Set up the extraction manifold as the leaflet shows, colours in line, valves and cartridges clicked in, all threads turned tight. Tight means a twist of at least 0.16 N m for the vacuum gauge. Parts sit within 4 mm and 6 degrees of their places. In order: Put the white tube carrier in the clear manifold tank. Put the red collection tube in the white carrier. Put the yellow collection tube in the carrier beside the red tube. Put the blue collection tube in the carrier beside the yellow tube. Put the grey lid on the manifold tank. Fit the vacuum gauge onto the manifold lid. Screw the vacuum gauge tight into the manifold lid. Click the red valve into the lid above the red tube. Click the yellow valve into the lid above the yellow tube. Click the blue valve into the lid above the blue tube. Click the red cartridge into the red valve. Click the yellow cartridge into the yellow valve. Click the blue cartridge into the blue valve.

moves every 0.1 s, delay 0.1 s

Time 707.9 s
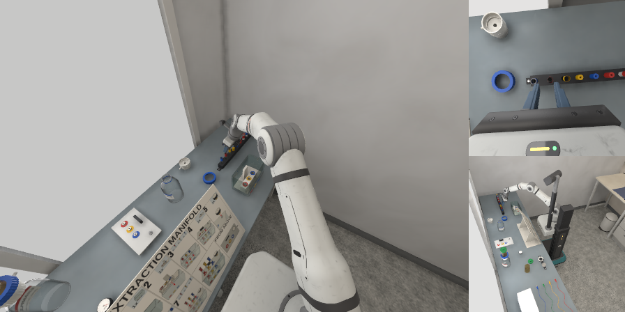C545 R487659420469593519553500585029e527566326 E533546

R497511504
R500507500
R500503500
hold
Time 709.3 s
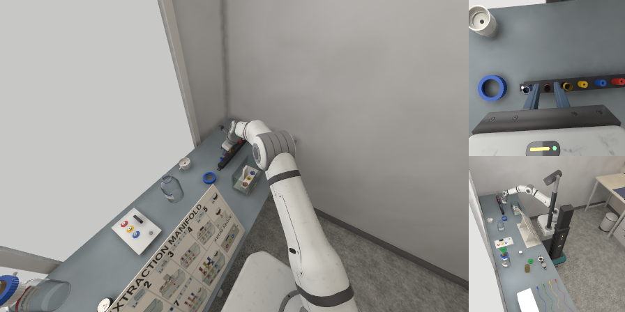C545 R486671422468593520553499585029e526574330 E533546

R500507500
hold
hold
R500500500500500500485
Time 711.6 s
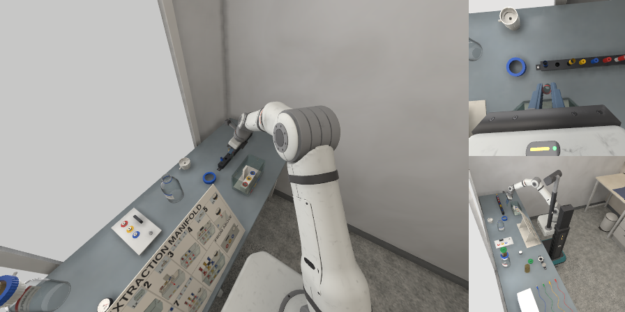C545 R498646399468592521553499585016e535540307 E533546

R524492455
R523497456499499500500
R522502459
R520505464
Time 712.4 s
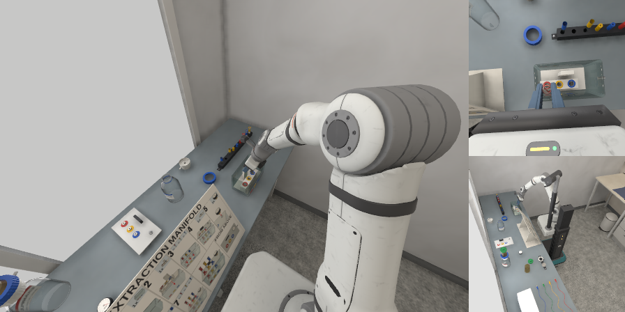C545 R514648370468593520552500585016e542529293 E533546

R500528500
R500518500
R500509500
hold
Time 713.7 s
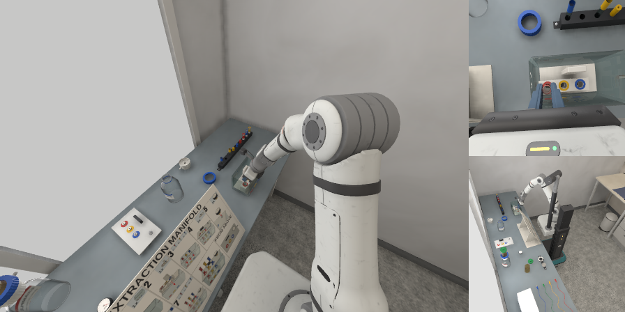C545 R513664370468593520552500585016e540536303 E533546

R500520500
R500516500
R500508500
R500502500
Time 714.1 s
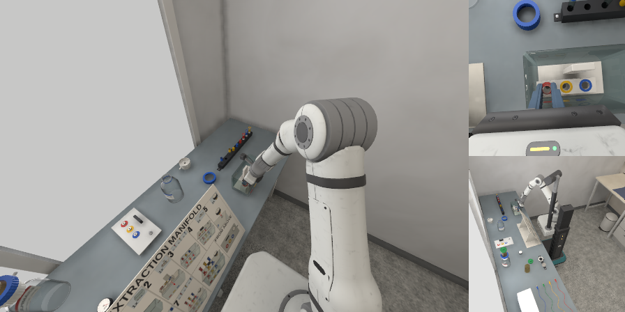C545 R513672370468593520552500585016e540539307 E533546

hold
hold
R500502500500500500505
hold
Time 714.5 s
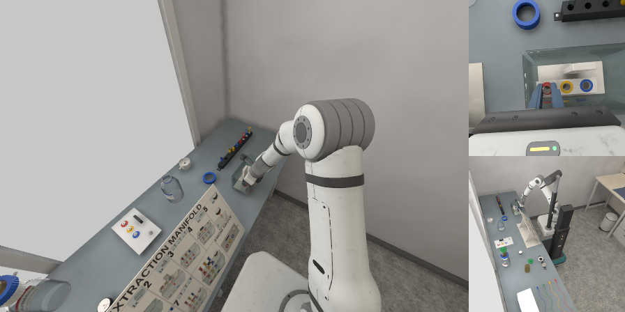C545 R513672370468593520552500585016e540539307 E533546

hold
hold
hold
hold
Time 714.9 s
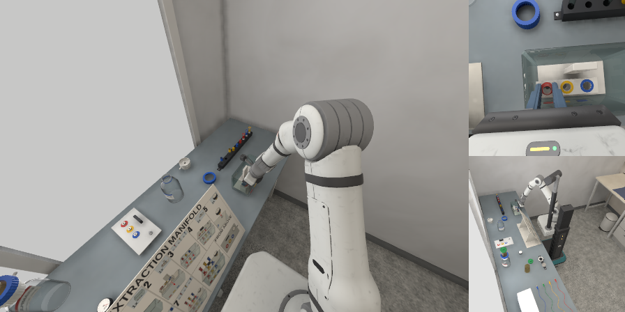C545 R513672370468593520552500585021e540539307 E533546

hold
hold
R500490500
R500481500
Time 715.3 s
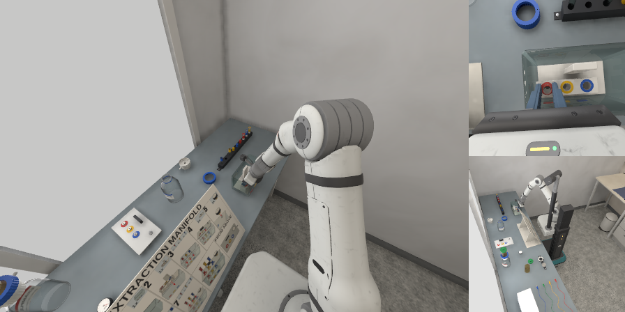C545 R513671370468593520552500585021e540539306 E533546

R500471499
R500467499
R499471503500501500500
R497479510
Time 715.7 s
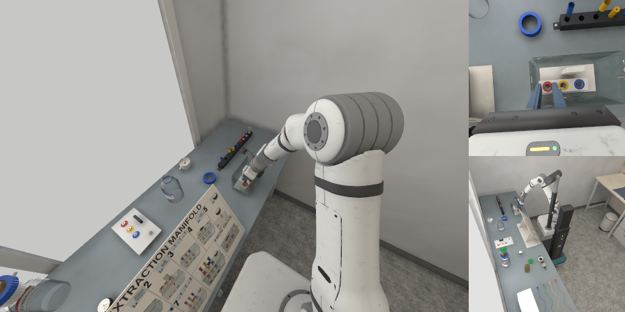C545 R513659370468593520553499585021e541532299 E533546

R491490525500503500500
R486498540500505501508
R483502548500505501500
R483503552501506501500
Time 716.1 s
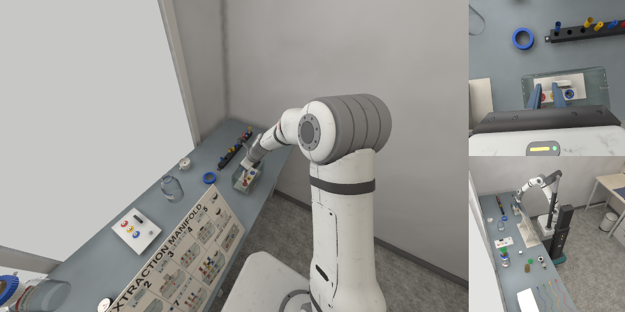C545 R508656385469592522557500582027e538538305 E533546

R482504552501506501500
R482505553501506502500
R482506553502506502500
R482506553502506501500
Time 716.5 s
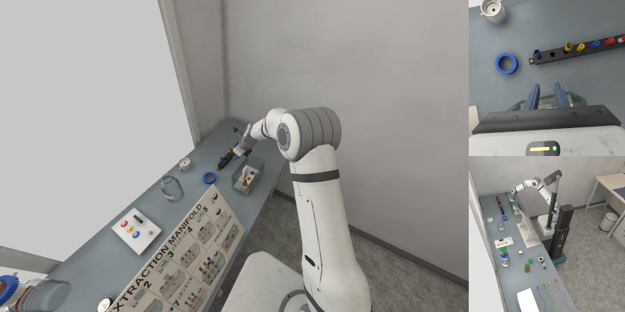C545 R500659407469592526564500577029e534551317 E533546

R482506552502506501500
R483507550501506501500
R486508541501505501500
R489510530501504501500
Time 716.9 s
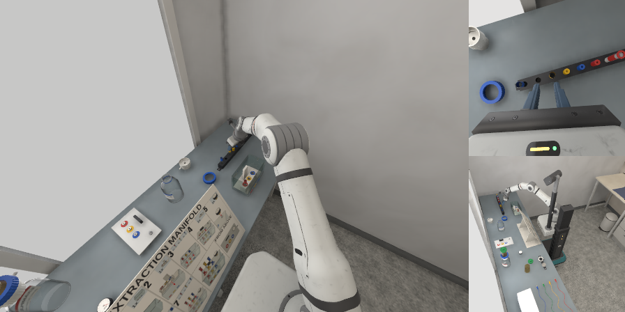C545 R493662427470591529570500571029e529568328 E533546

R494512516
R498512506501501500500
R500508501
hold
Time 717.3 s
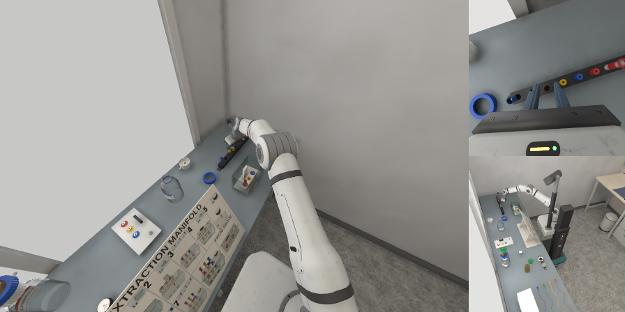C545 R492667432471591530572500570029e528575331 E533546

hold
hold
hold
R500508500
R500516500
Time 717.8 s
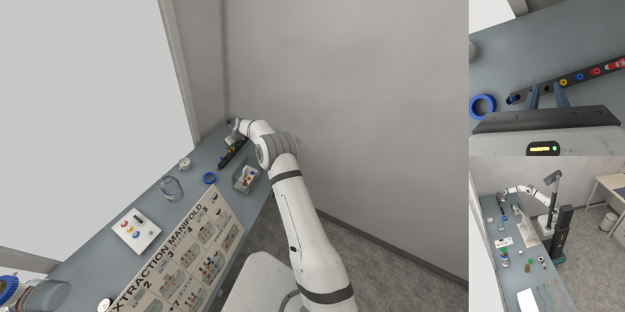C545 R492668432471591530572500570029e528575331 E533546

R499520500
R499516500
R500509499
hold
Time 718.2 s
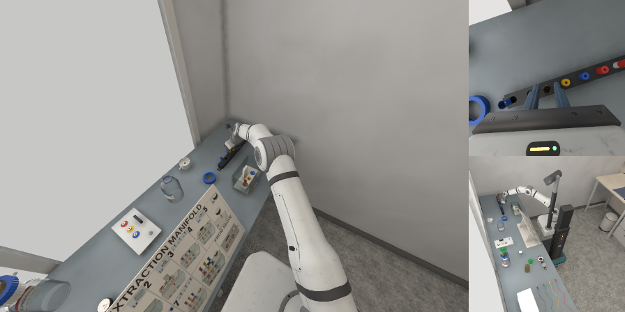C545 R492675432471591530572500570029e528579333 E533546

R500500500
hold
R500500500500500500485
hold
hold
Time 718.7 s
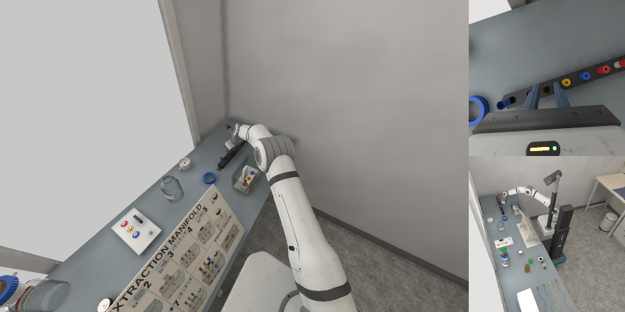C545 R492675432471591530572500570027e528579333 E533546

hold
hold
hold
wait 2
R500492500
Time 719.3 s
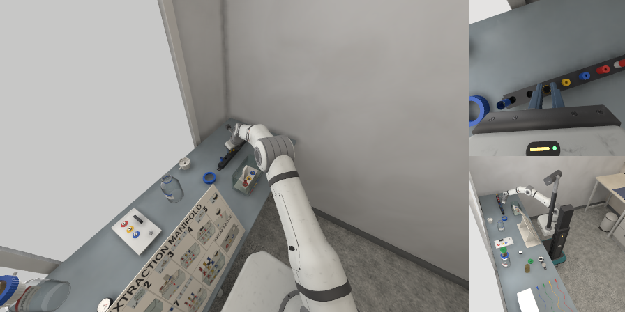C545 R492675432471591530572500569016e528579333 E533546

R500482499
R500473499
R501469497
R506470489500498500500
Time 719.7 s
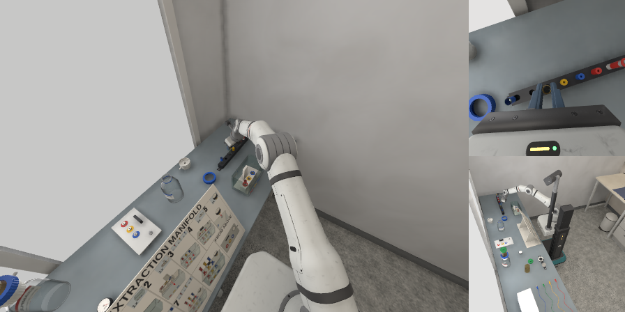C545 R492665431471591530572500570016e528573330 E533546

R512473478500497500500
R517474467500496500500
R520474461500494500500
R522474458500494500500
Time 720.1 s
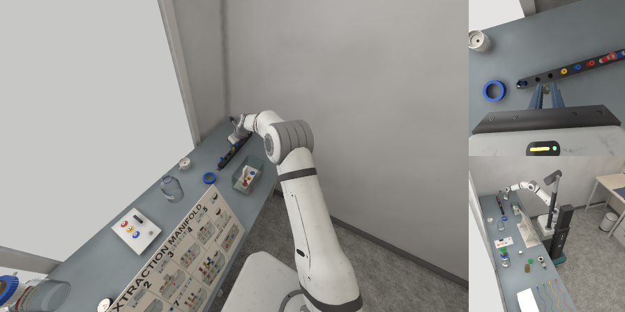C545 R498653419469590529567499574016e533556321 E533546

R523476457499494500500
R523480456499494500500
R523484455499494500500
R524493454499494500500
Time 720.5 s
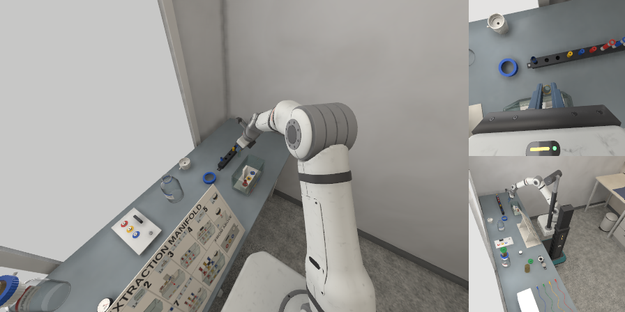C545 R508645401466590526561500579016e540540308 E533546

R524502454500493500500
R522512459500494500500
R518519466499495500500
R512527476499497499500
